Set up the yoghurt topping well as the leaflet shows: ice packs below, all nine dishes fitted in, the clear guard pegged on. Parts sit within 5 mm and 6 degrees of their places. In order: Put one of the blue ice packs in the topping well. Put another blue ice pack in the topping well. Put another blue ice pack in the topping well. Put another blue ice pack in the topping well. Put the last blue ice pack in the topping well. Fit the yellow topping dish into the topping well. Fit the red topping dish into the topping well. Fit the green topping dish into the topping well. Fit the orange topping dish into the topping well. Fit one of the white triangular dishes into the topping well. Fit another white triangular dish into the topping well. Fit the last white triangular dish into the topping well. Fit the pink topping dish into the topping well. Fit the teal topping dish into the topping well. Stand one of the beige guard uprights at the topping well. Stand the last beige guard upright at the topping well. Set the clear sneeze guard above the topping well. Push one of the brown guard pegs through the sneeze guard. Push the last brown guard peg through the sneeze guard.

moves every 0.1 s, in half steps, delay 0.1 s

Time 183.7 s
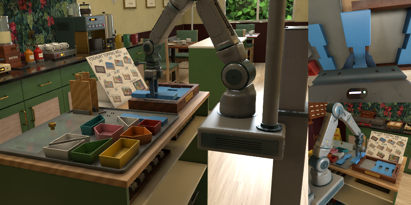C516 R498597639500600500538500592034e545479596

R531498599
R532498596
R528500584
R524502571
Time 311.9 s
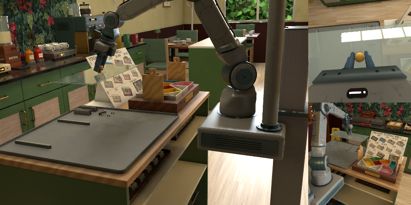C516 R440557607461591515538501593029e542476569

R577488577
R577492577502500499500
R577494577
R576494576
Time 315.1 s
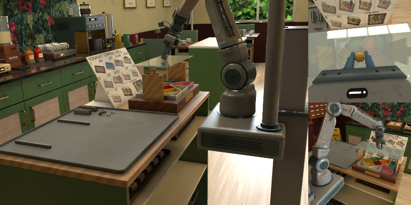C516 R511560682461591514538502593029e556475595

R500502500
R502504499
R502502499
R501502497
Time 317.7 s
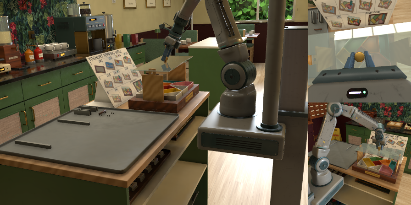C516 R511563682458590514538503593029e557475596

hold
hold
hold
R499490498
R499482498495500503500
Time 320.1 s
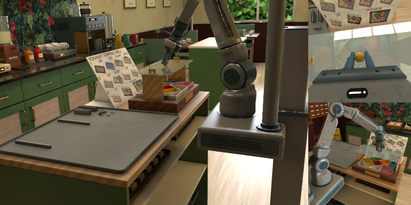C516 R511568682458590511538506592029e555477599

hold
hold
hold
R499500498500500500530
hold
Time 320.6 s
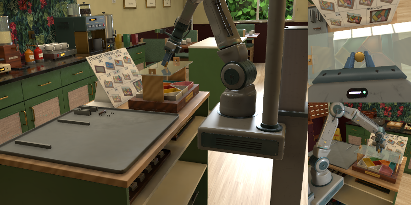C516 R511568682457590511538507592040e555477599

hold
hold
R502490499
R500470500
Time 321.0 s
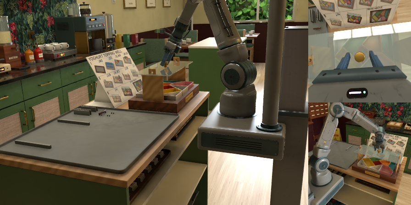C516 R511568681457590511538507592059e555476599

R490450494499496498500
R476436483498488496500
R456452467499476494494
R433486449499462489500
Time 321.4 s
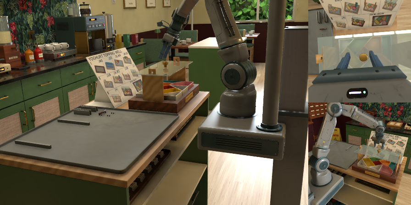C516 R506556677459591506529506595053e556475595

R420512438500454487496
R415518436500452487500e455514496
R419518436500454487496
R417518437502454487500
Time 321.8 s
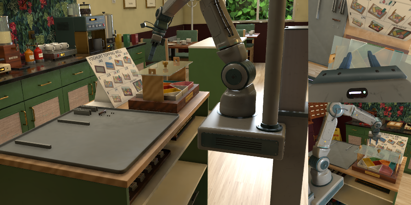C516 R488559664469595494495505600045e547478595

R418520439505454488496
R421518440505454488500
R421522440505454488496
R422530442506454490500
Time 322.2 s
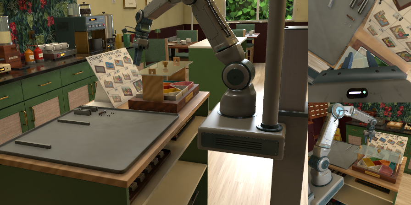C516 R471564651481598489462503592037e537483594

R425540447507458492496
R430552449507460492500
R435562453507462492497
R439570457508466494500
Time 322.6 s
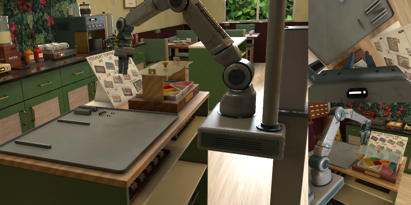C516 R455575640491599490436502576030e525490594

R439572457509466495497e443544487
R440572459509466495500e444548484
R440572459509466495497e445552486
R440572459510466497500
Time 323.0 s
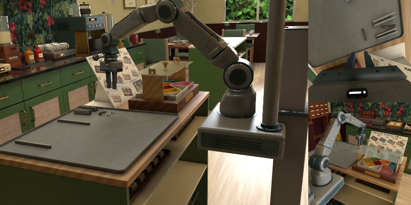C516 R442590631498600495418501558024e513501591

R444568462508468498500
R451562467508472498500
R463552477506480499500
R481538485503490501500
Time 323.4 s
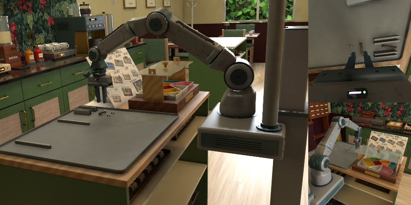C516 R431604624500600500408500540024e504512588

R495522496501496502497
R500510500
hold
hold
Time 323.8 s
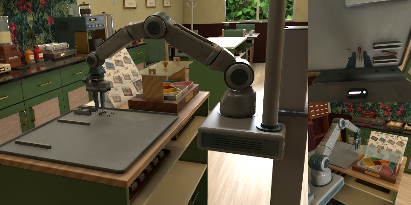C516 R430607623500600501407499538021e503513588

hold
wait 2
R502516499
R502532499
R502536499
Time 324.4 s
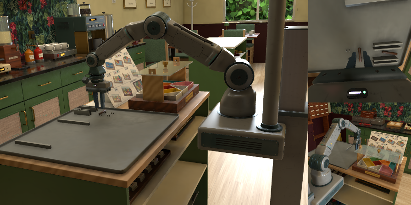C516 R430609623500600501408499538021e502515589

R500528500
R500516500
hold
hold
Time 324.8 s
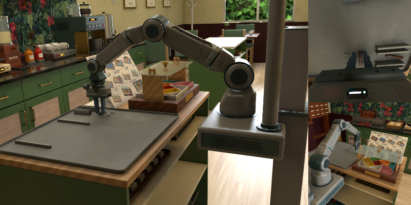C516 R430615623500600501408499538021e501516589

R502500499500500500479
hold
hold
R500500500
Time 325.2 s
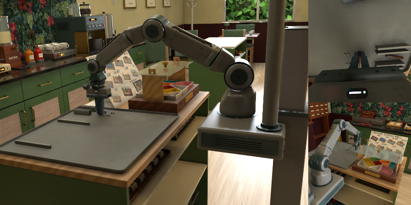C516 R430615623499600501408499538009e501516589

hold
hold
R500478500
R504454503
R517432516
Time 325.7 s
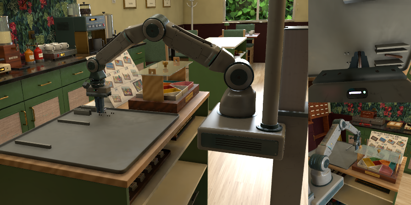C516 R431610623499600501408499538009e503514589

R533420532e533452503
R549422546
R558430555499500498500
R563434560
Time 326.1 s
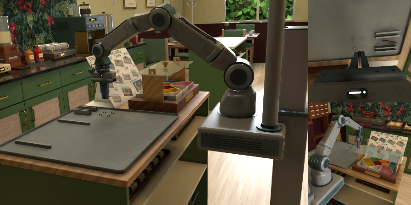C516 R440594632499600501408499538009e511503591

R563434560
R564434557
R564436557
R563436560
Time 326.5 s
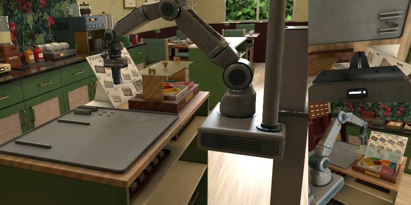C516 R454579645500600500408499538009e522494595

R564438561
R566442562
R570450565e534480514
R574462567
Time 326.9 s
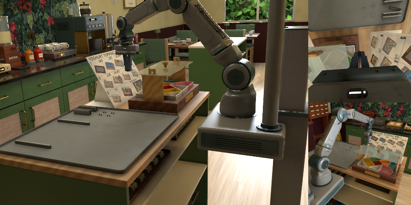C516 R469567658500600501408500538009e530488599

R575472569
R577478573
R579482574
R578484572
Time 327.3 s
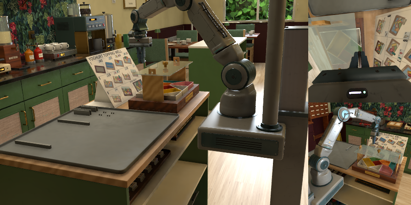C516 R486562674500600500408500538009e537487605

R578484572
R579486574
R579488574
R579492574
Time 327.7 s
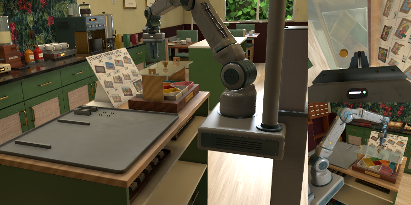C516 R503559689500600500408500538009e543488612

R579496574e516516539
R578500572e515520542
R574508567e519524544
R556530552
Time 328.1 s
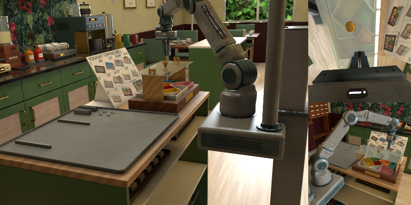C516 R520559705500600500408500538009e547492622

R535548532
R514548513
R504534503
R502518499
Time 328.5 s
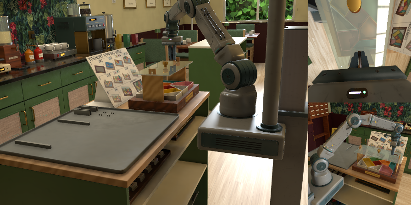C516 R525568709500600501408500538009e548495626

R499506498
hold
hold
R502502504
R504506507
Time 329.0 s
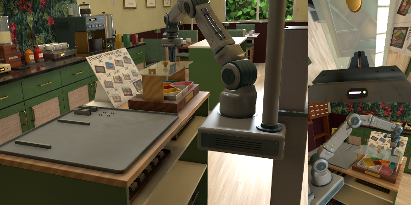C516 R525569709500600501408500538009e547495626

R505506509
R504504507
R505502504
R503500505
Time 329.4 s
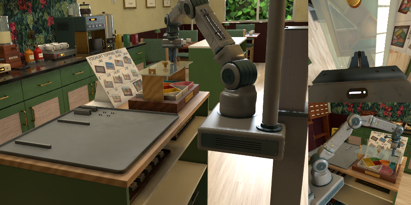C516 R526570711500600500408500538009e548496627

R505500509
R504500512
R505500513
R504500512
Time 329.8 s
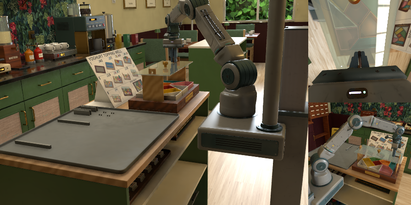C516 R526570713500600501408500538009e548498629

R504500507
hold
hold
hold
